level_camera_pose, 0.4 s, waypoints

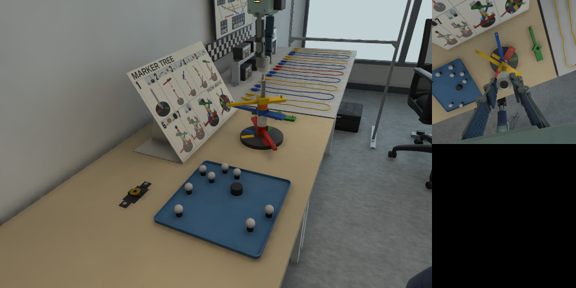R 127 223 841, 0 100 -1, 58 0 82, 31. Base. Camera 491, -3 51 86, 100 5 0
R532556460500600499558500582031 B500500500

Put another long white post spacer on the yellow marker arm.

R532561460500600499558500582020
